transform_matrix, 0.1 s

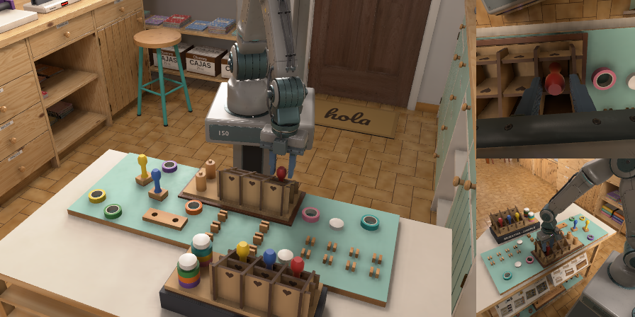R 448 136 913, 0 0 -100, 21 98 0, 37. Base. Camera 1424 162 1592, -83 -12 -55, -14 99 0
matrix: -0.978 0.208 0.001 0.448 0.208 0.978 -0.002 0.136 -0.002 -0.002 -1.000 0.913; gripper: 0.037
base: 0.000 0.000 0.000

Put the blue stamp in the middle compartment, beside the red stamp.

matrix: -0.978 0.208 0.002 0.448 0.208 0.978 -0.002 0.134 -0.002 -0.002 -1.000 0.933
